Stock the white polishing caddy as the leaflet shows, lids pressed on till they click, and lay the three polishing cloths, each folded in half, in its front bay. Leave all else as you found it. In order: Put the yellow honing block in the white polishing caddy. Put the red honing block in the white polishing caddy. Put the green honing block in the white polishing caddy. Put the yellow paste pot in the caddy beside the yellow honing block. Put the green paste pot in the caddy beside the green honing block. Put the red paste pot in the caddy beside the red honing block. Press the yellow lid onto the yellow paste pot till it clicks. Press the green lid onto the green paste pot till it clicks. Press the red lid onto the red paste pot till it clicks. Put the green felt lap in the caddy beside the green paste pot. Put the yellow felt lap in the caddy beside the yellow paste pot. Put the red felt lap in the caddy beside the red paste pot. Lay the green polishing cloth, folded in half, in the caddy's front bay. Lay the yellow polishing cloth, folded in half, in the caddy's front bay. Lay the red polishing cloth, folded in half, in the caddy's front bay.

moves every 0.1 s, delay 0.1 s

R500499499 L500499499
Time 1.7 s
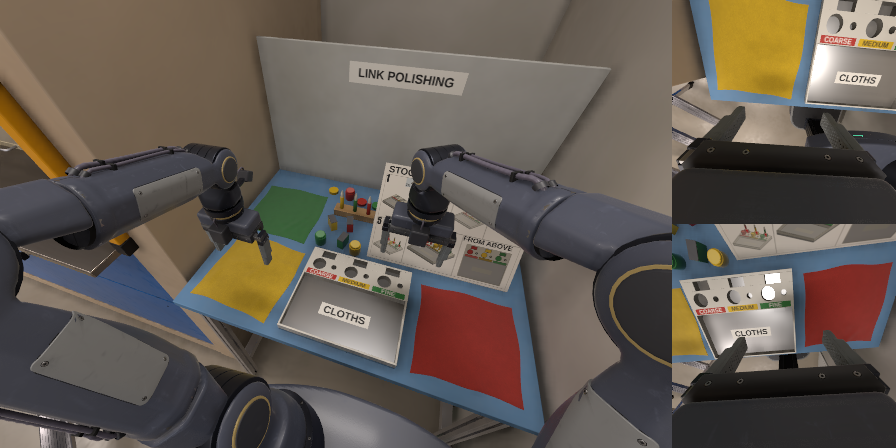C547 R541622340500600500594500467110e558538268 L449623342500600500594500467110e430536271

R501499498 L502500501
R502500497 L504501505500499500493
R505500495 L509504512500497500500
R508501494 L515506519500494500493
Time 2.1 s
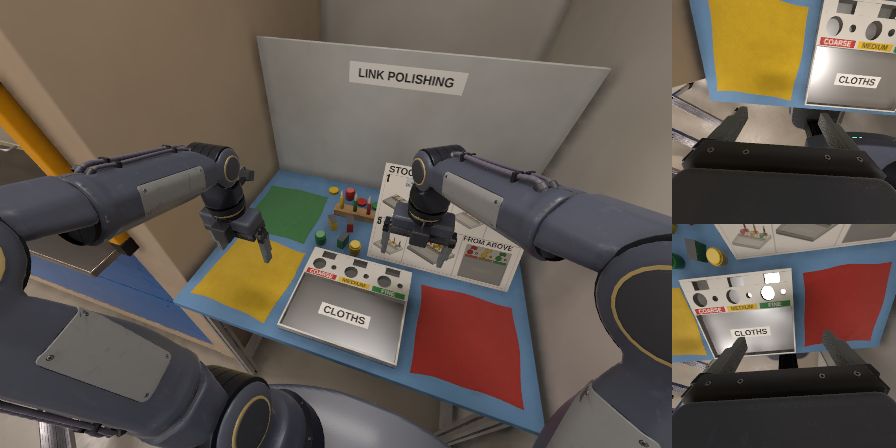C547 R542622339500600500594500467110e559538267 L450623344500600500595500468103e431536273

R510501492 L519509526500493500500
R511501490 L522510531501492500493
R512501490 L523511533501491500500
R512501490 L524511533501491500493
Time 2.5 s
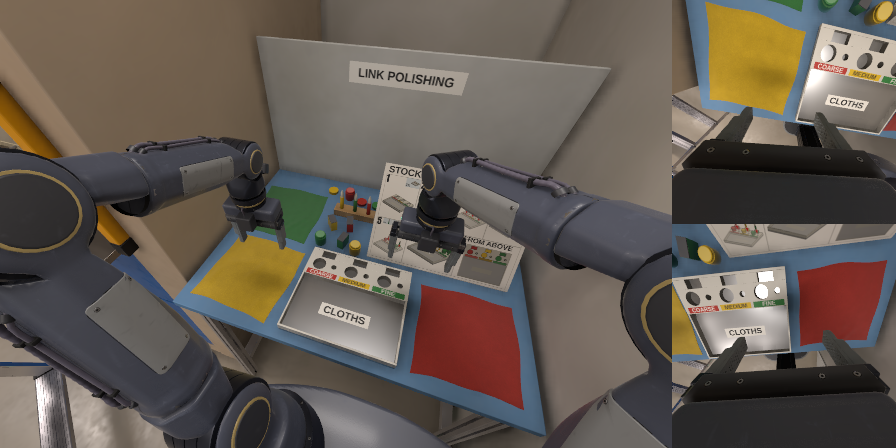C547 R545623337500600500594500467110e561537265 L456627354500600500597500477089e435537286

R512502489 L524512535500491500500
R512501489 L524511535500491500493
R512501490 L524511535501491500500
R512501490 L524511534501491500492
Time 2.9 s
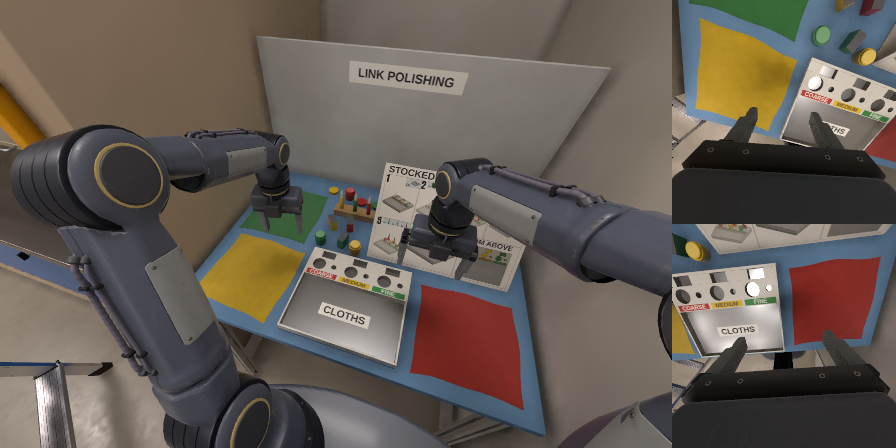C547 R550624332500600500594500467110e563536261 L467632370500600499600500491075e443540302

R512502489 L523512534501491500500
R512501489 L523512534501492500493
R512501490 L523512534501492500500
R512501490 L523511534501491500493
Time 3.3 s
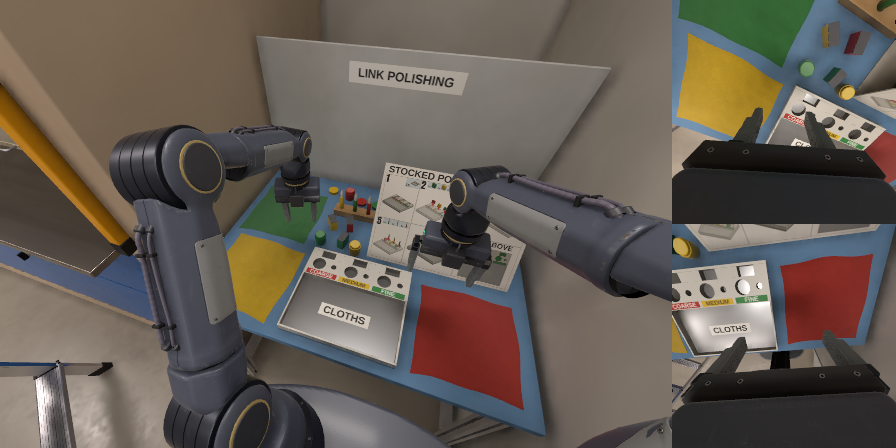C547 R555625328500600500594500467110e566535257 L477638385500600500600500504060e452547316

R512502490 L523511534501491500500
R511501489 L524511534501491500493
R512501489 L524512535501491499500
R512501490 L524512535500490499495
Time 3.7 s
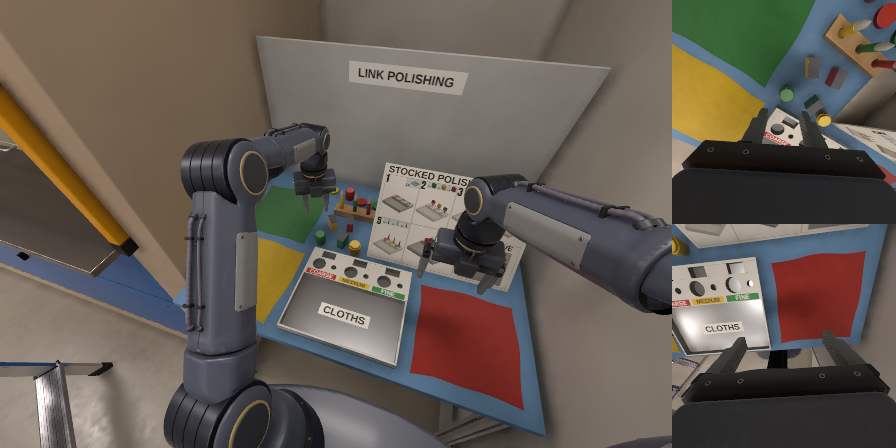C547 R560625324500600500594500467110e569535254 L487643400499600500599501517046e461558328

R512502490 L521515532500491500500
R511502490 L520521529501492500500
R510501490 L514526521501495500500
R509500491501500500500 L507530511
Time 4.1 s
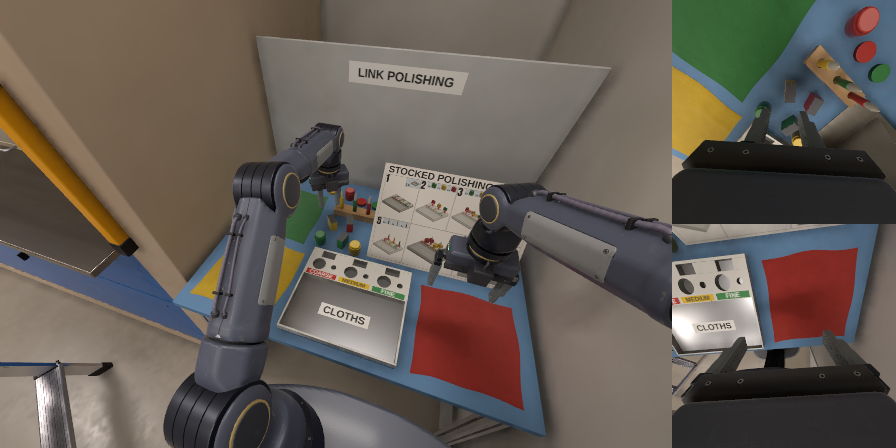C547 R564626321500600500594500467110e571535250 L495649412500600500596500528041e471574339

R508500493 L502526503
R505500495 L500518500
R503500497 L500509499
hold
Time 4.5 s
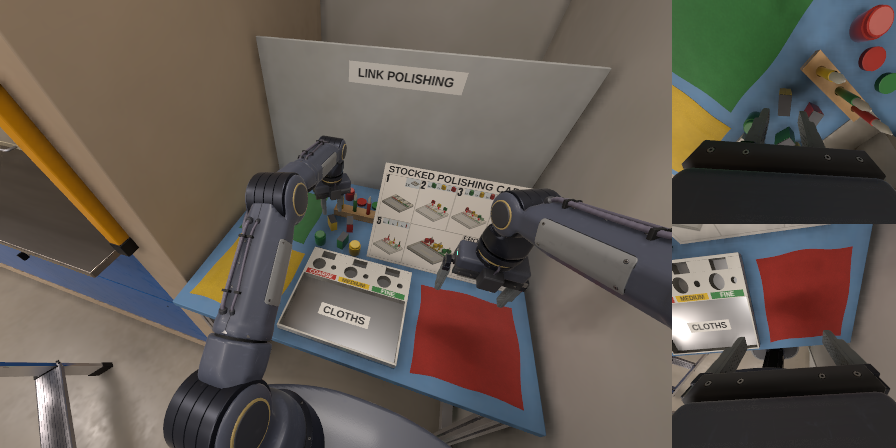C547 R567627319500600501594500467110e573534247 L497659415500600500595500530041e473582342

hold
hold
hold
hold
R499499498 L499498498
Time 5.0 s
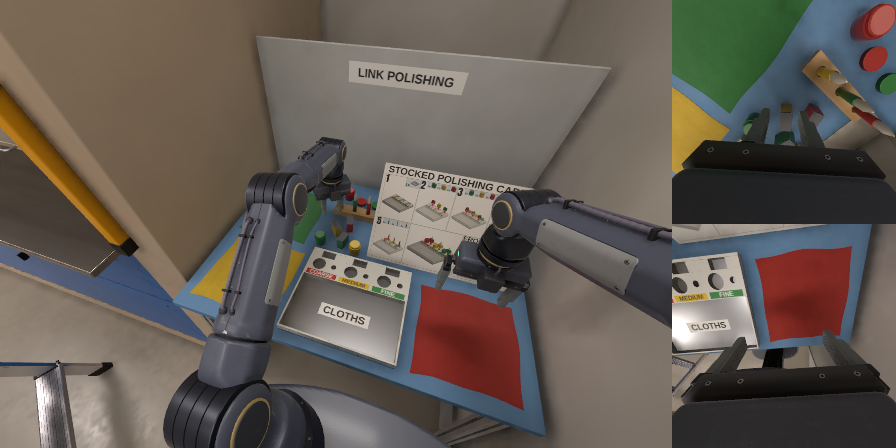C547 R568627318500600500594500467110e573534247 L497660415500600500596500530041e473582342

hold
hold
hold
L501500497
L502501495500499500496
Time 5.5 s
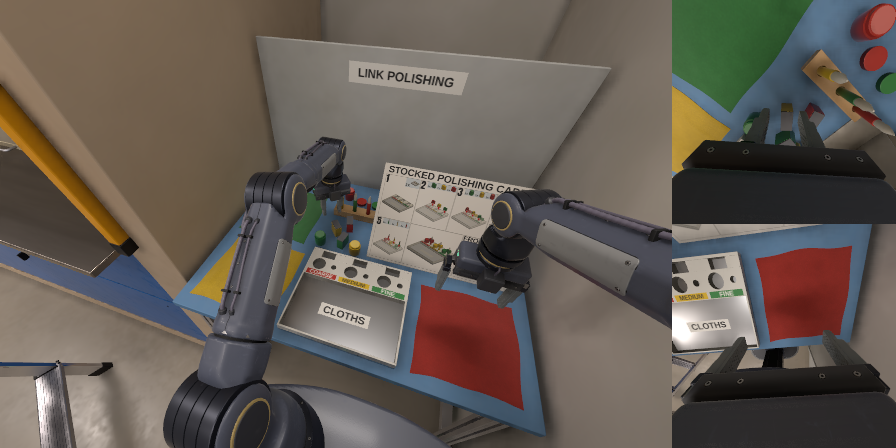C547 R567627318500600500594500467110e573534247 L497660415500600500596500530041e473581342

L503504493
L505507490500499500492
L507509488500498500500
L507510488501497500500
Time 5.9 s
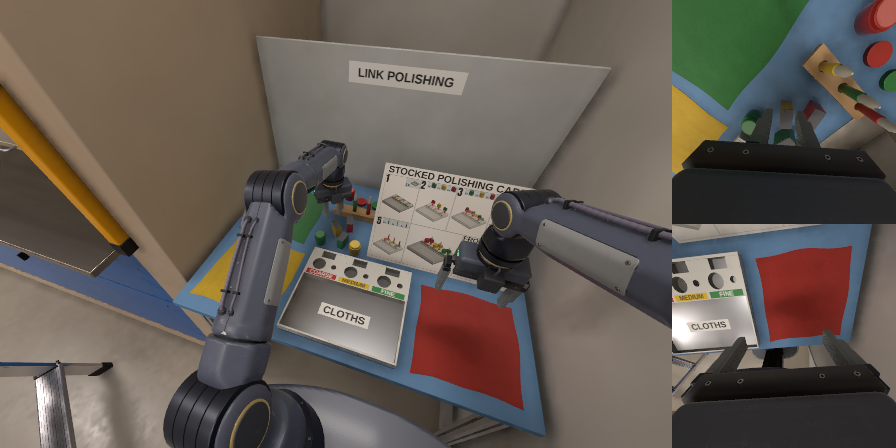C547 R567627318500600500594500467110e573534247 L498662412500600500595500531033e473580341

L506513489
L504515492500499500500
L502516496
L500514498
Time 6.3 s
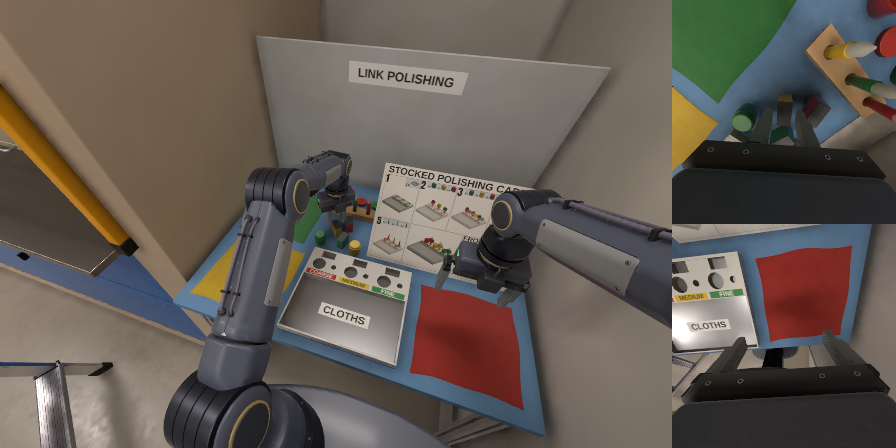C547 R567627318500600500594500467110e573534247 L501667408500600501594500533033e475578340

L500509499
L500506499
hold
hold
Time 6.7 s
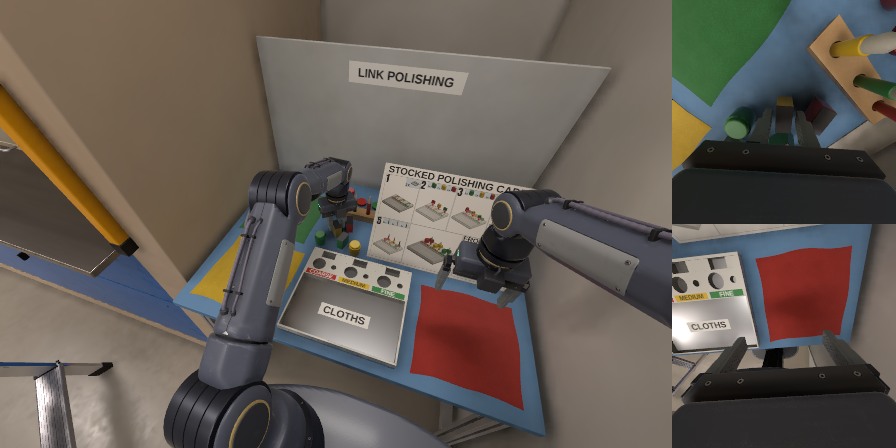C547 R567627318500600500594500467110e573534247 L501672408500600500594500534033e475580341

hold
L500499499500500500467
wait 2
L499499499
hold
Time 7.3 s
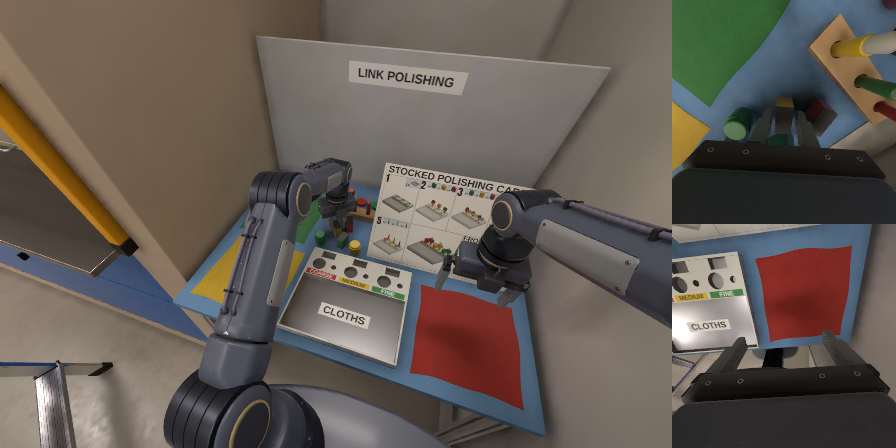C547 R567627318500600500594500467110e573534247 L501673408500600500594500534026e475581341

hold
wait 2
L500495499
L500491499
L500483499
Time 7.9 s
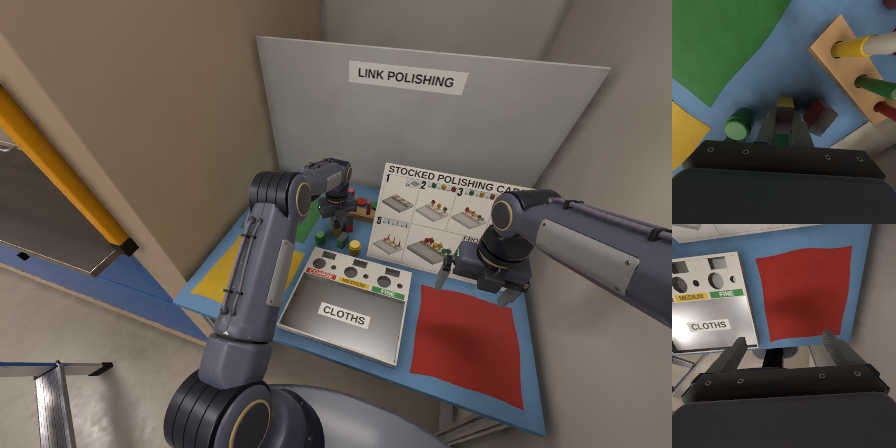C547 R567627318500600500594500467110e573534247 L501672408500600500594500534021e475580341

L500476499
L501469497
L502467495
L504472490500496500500
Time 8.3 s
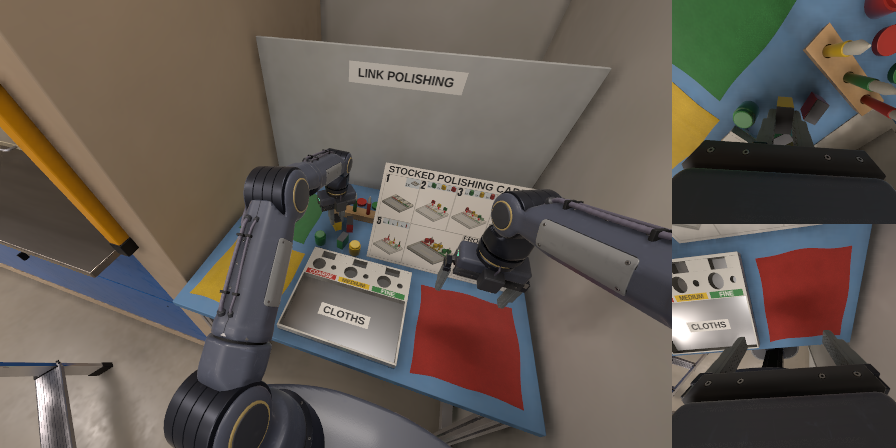C547 R567627318500600500594500467110e573534247 L501663408500600500594500534021e474576339

L505482486500491500500
L508491481500487500500
L509496479500485500500
L510498477500484500500
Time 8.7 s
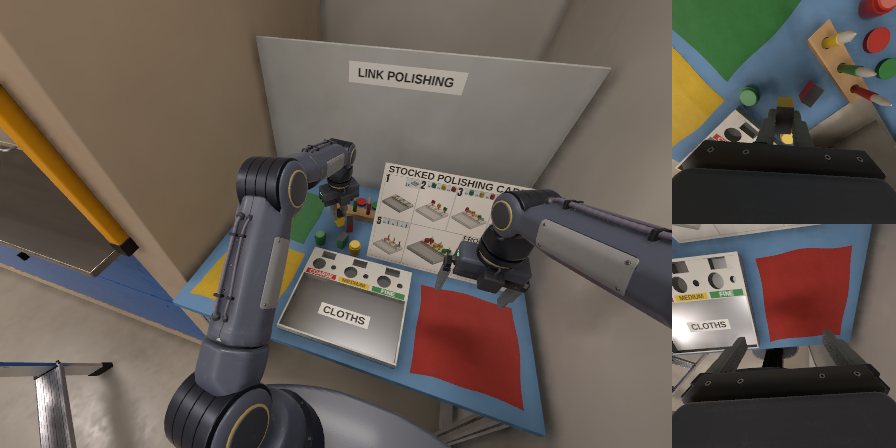C547 R567627318500600500594500467110e573534247 L503655403500600500590500544021e475568335

L510498476500484500500
L511499474499483500500
L512500474500483499500
L511500475500483500500
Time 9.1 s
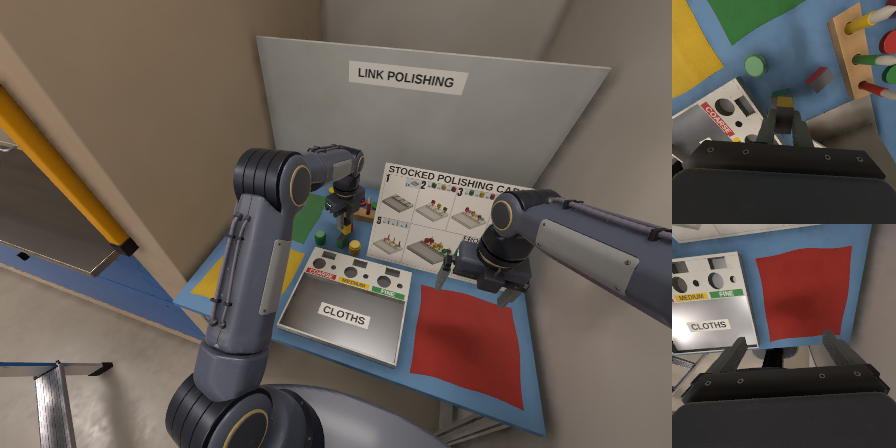C547 R567627318500600500594500467110e573534247 L508655393500600500577500564021e477562329

L511499474500484500500
L512499474500484500500
L511499474500483500500
L510500476499483500500
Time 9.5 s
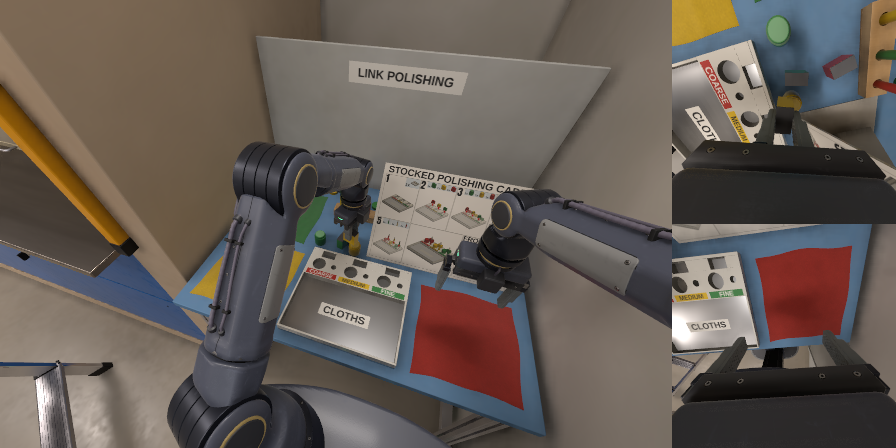C547 R567627318500600500594500467110e573534247 L512655384500600500562500578021e480556323

L510500478500484500500
L509502480500485500500
L508505483500488500500
L505513487500492500500
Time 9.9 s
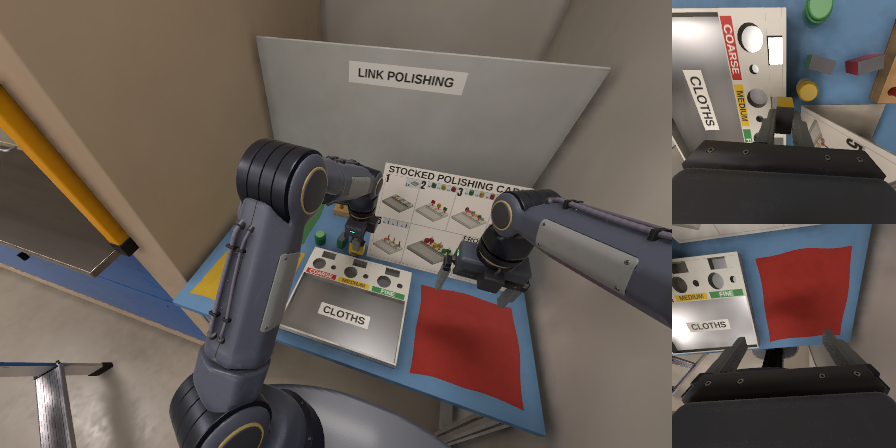C547 R567627318500600500594500467110e573534247 L517656374500600500539500592021e483553317

L503519491
L501517495
L500511498
L500505499
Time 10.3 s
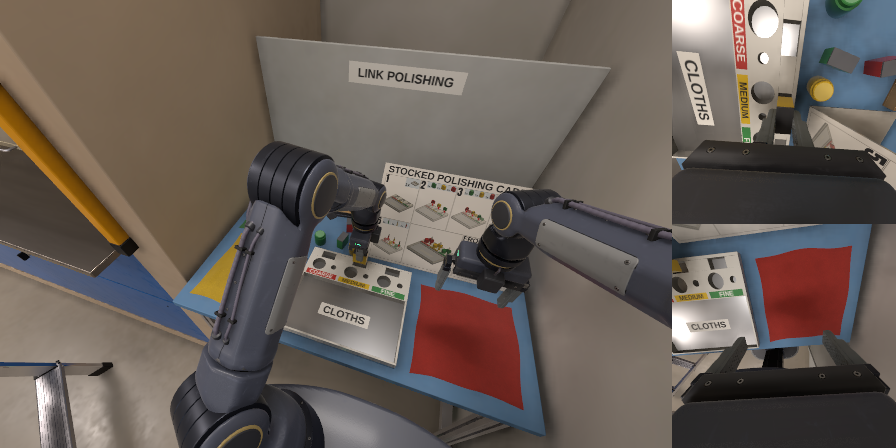C547 R567627318500600500594500467110e573534247 L518662370500600500532500595021e487554317

hold
hold
hold
L499500499
L499502499
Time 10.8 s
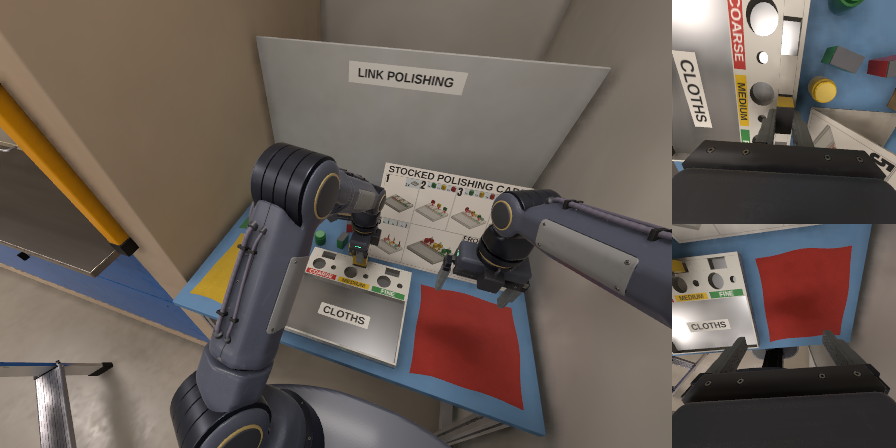C547 R567627318500600500594500467110e573534247 L518664370500600500533500595021e487555318

L499504499
L500505500
L500505500
L500505499
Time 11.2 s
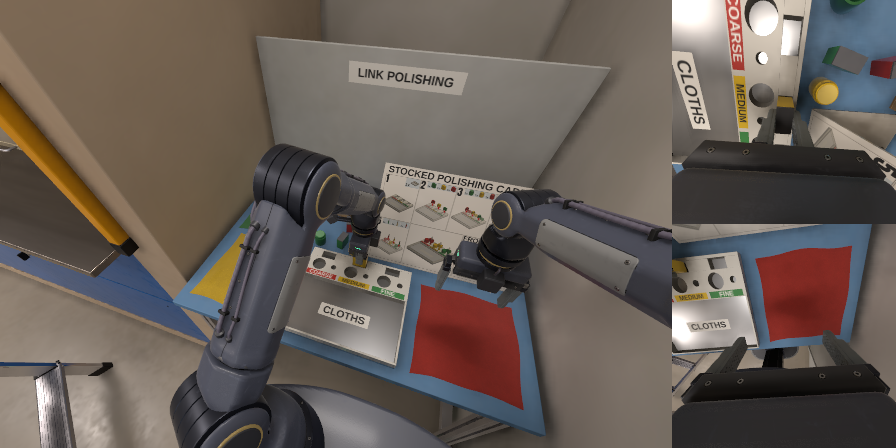C547 R567627318500600500594500467110e573534247 L518666370500600500533500595021e487556319

L500505499
L499505499
L499504499
L499504499
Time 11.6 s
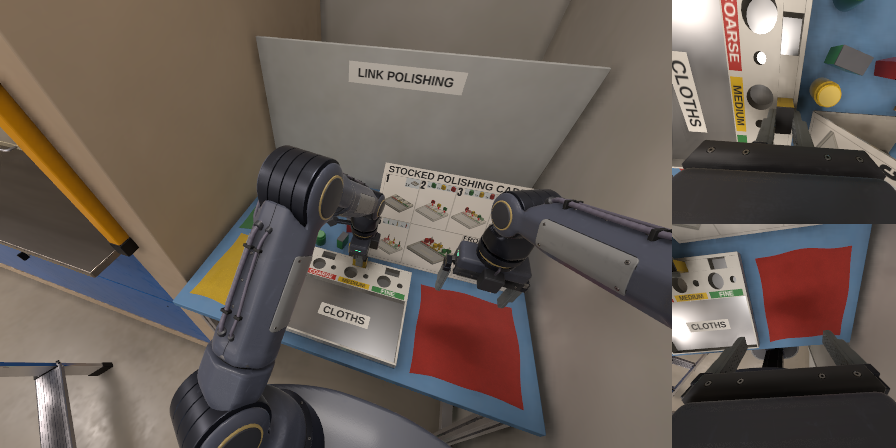C547 R567627318500600500594500467110e573534247 L518668370500600500533500595021e488557319

L500505499
L500505500
L500503499
hold
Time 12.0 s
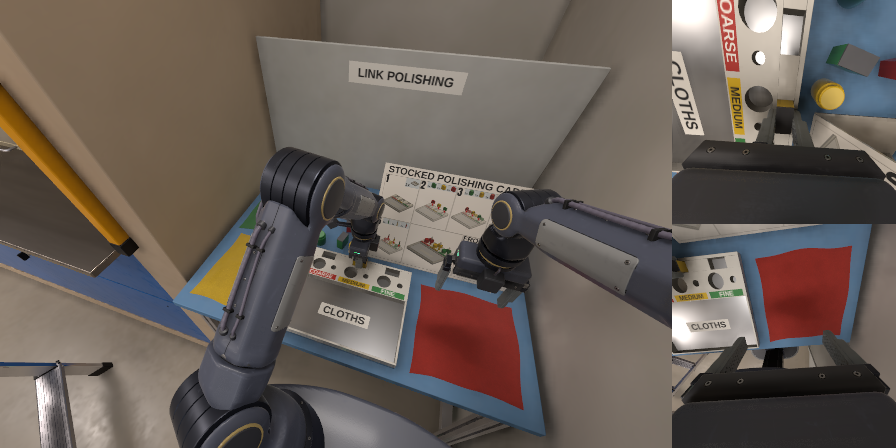C547 R567627318500600500594500467110e573534247 L518670370500600500533500595021e489558320

L499499499
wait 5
L500499499500500500513
hold
hold
hold
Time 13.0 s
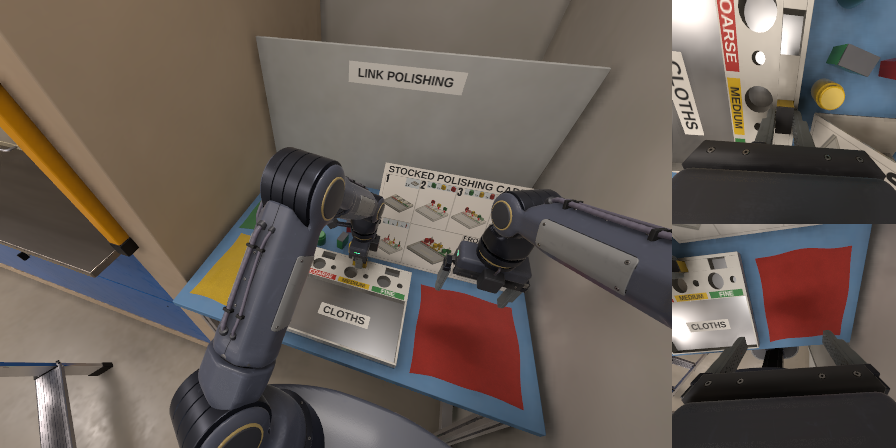C547 R567627318500600500594500467110e573534247 L518670370500600500533500595031e489558320

hold
L499496499
L499491499
L499482500
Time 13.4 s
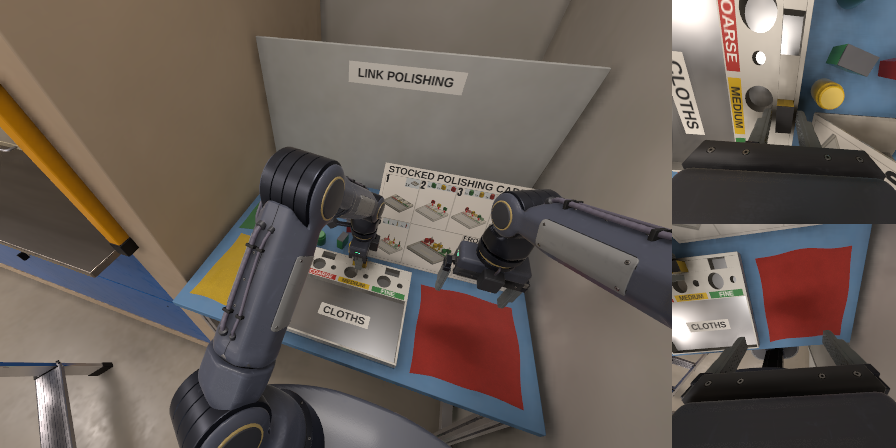C547 R567627318500600500594500467110e573534247 L518670370500600500533500595034e489558320

L499475501500501499500
L497473505500503499500
L494476510500506500500
L492485514500511500500
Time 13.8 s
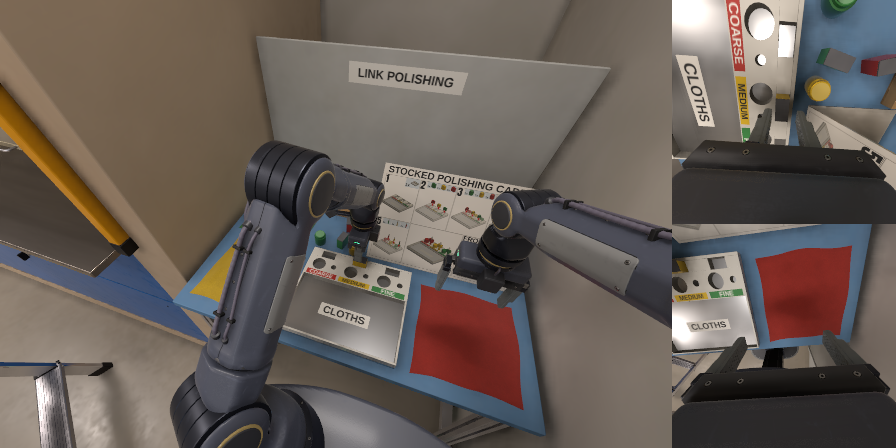C547 R567627318500600500594500467110e573534247 L518660371501600500535500594034e486554318

L491492516500515500500
L489496518500516500500
L489498519500517500500
L489498521500517500500
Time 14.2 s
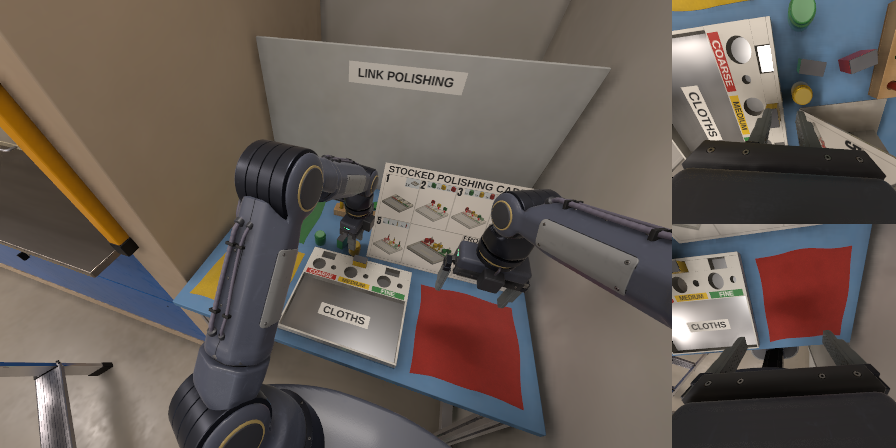C547 R567627318500600500594500467110e573534247 L515657377501600500551500586034e482555320

L489498521500517500500
L489498521500516500500
L490498520500517500500
L493499519500517500500
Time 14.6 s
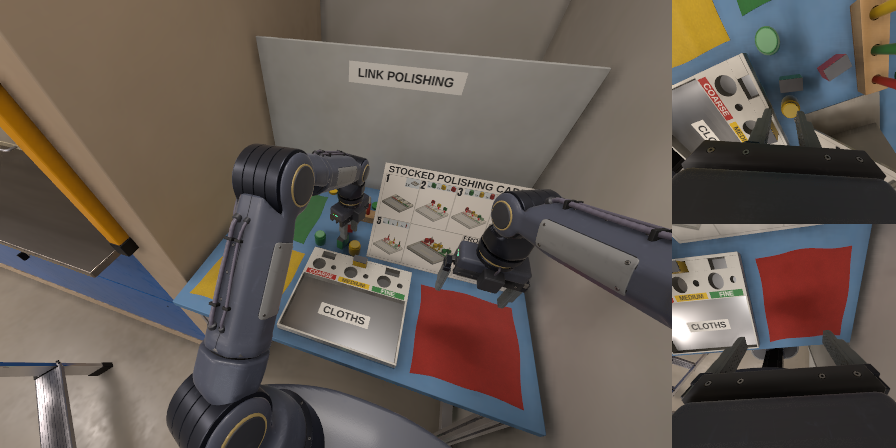C547 R567627318500600500594500467110e573534247 L510656388500600499573500569034e478559326

L496499519501517500500
L498500518501516500500
L501500517500516500500
L503501517500517500500
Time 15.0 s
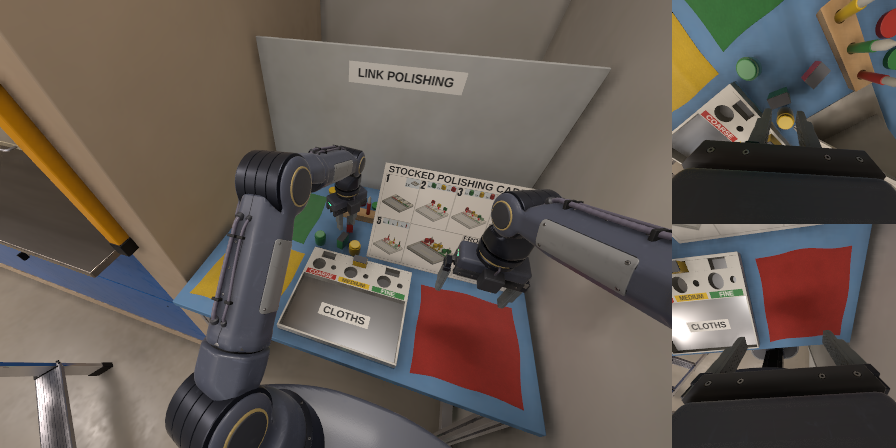C547 R567627318500600500594500467110e573534247 L508656396500600500587500549034e477564331

L504501517500517500500
L504501517501517500500
L504501517501517499500
L504501516500517499500
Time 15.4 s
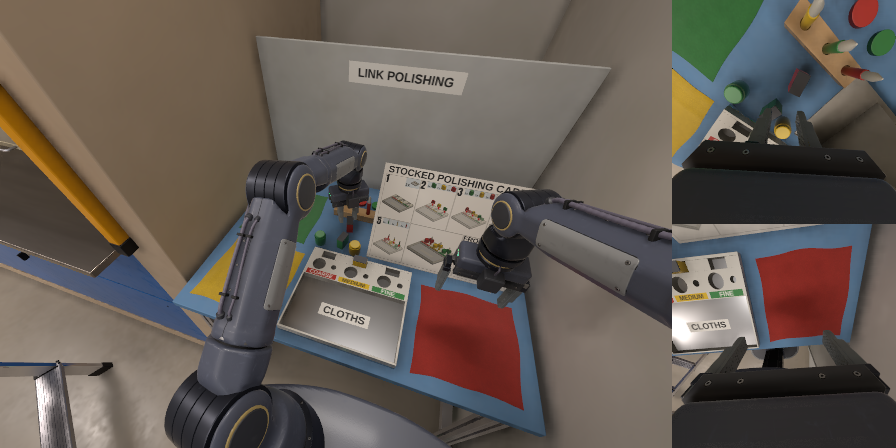C547 R567627318500600500594500467110e573534247 L510657403500600500597500526034e478571336

L503501515500517500500
L504502513500517500500
L503503511501516500500
L502510509501510500500
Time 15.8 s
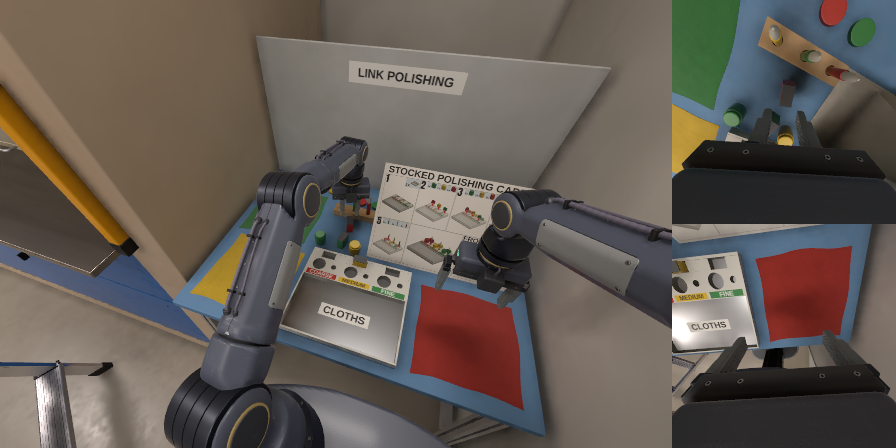C547 R567627318500600500594500467110e573534247 L512658410501600499600499501034e479580340

L502516508
L501516505500501500500
L500511501
L500505499
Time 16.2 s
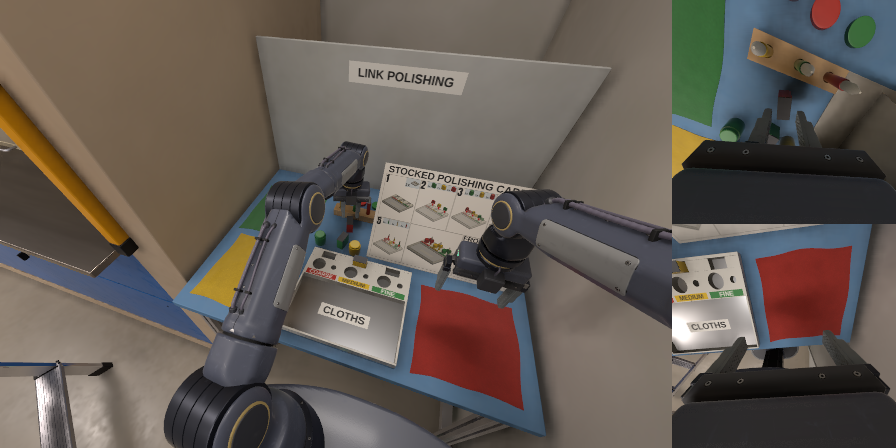C547 R567627318500600500594500467110e573534247 L512663413500600499600500495034e481587343

hold
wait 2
L499500499
L499502499
L499505499
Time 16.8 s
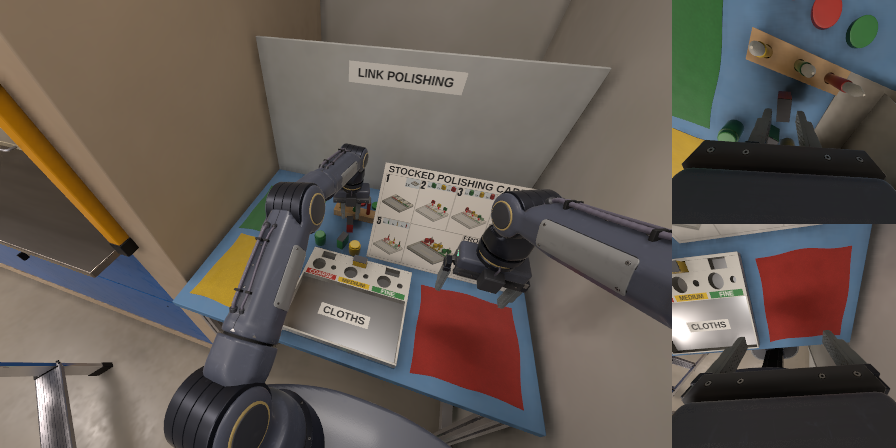C547 R567627318500600500594500467110e573534247 L513665413501600500600499495034e481588343

L500508499
L500510499
L500511499
L499511499
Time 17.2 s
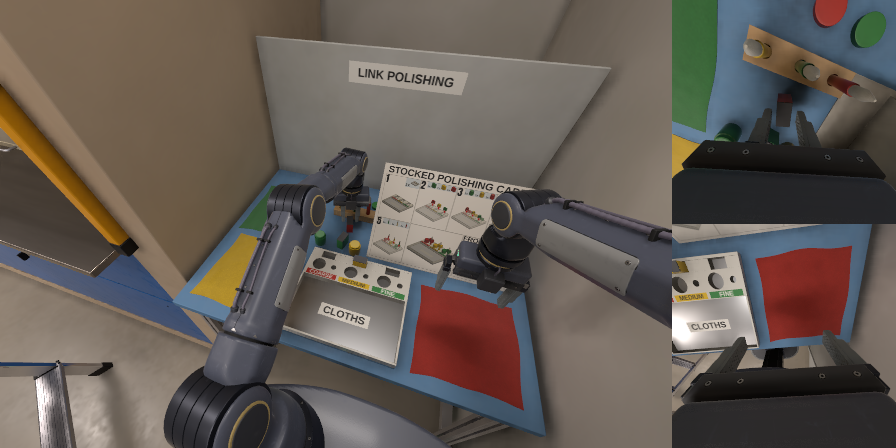C547 R567627318500600500594500467110e573534247 L513668413501600500600499495034e481589343

L499510499501500501500
L500506499
L500503499
L500501499
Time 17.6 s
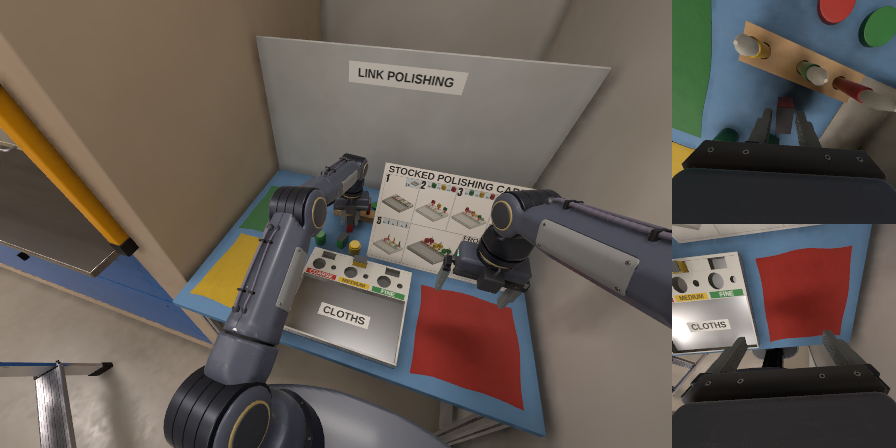C547 R567627318500600500594500467110e573534247 L512672413500600500600500495034e482591344

hold
hold
hold
L499499499500500500466
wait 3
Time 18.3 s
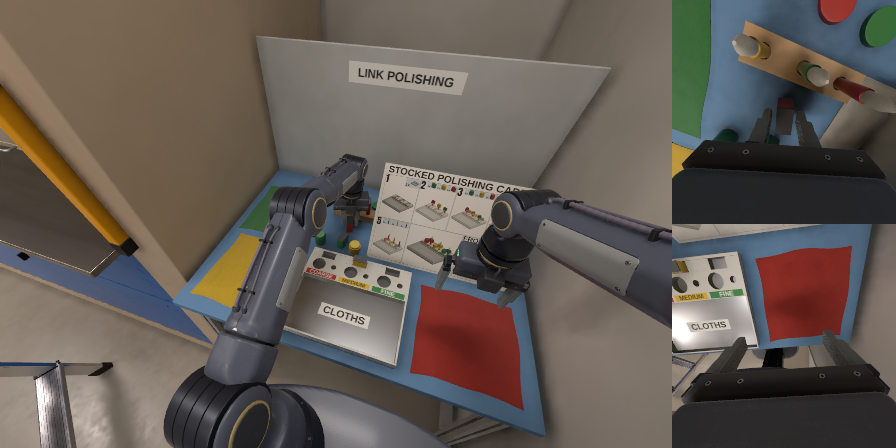C547 R567627318500600500594500467110e573534247 L512673413500600500600500495034e482591344

hold
hold
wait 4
L500495499
L499490498
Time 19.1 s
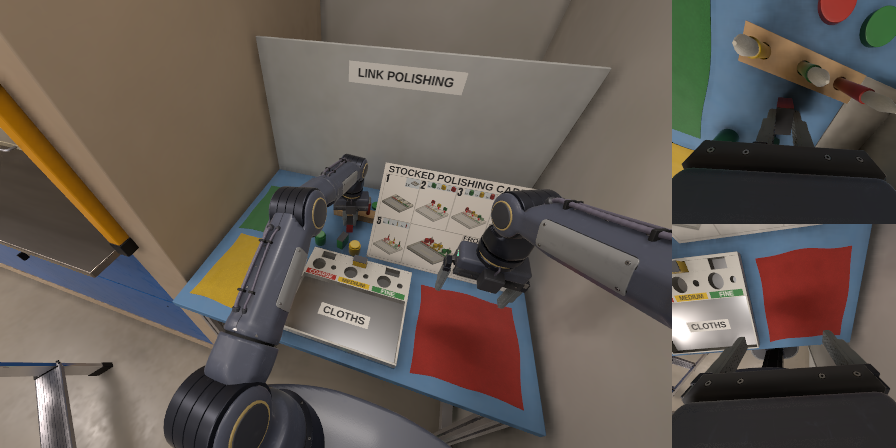C547 R567627318500600500594500467110e573534247 L512673413500600500600500495021e482591344

L499482498
L497476498
L496469497
L495468495500499500500
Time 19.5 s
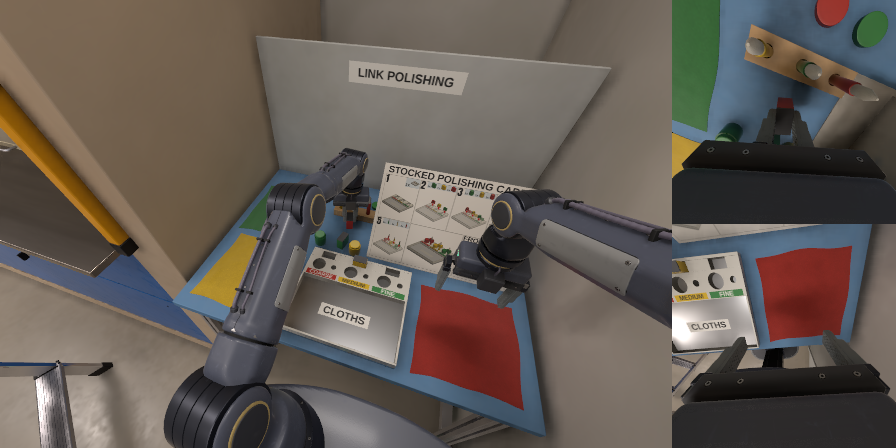C547 R567627318500600500594500467110e573534247 L512666413500600500600500495021e481588343

L494473491500495500500
L494482488500491500500
L494490487500487500500
L494494487500484499500
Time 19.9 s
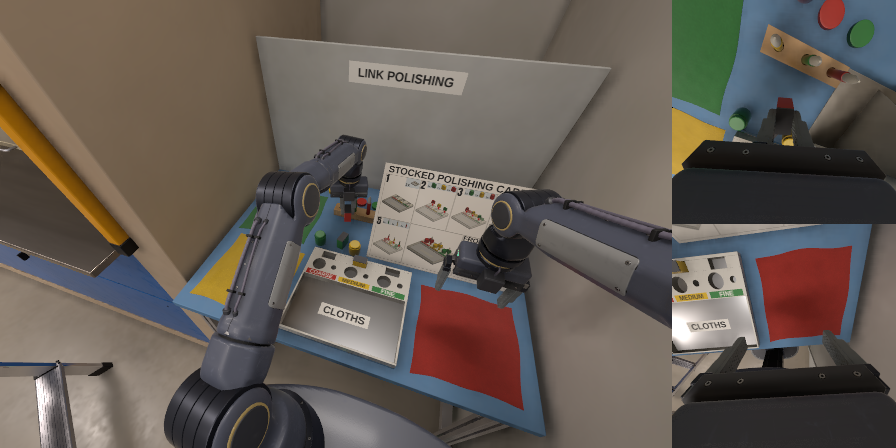C547 R567627318500600500594500467110e573534247 L510656410500600500600500501021e479579340

L493497486499483499500
L493499485499483500500
L493500484500484500500
L493499483500483500500
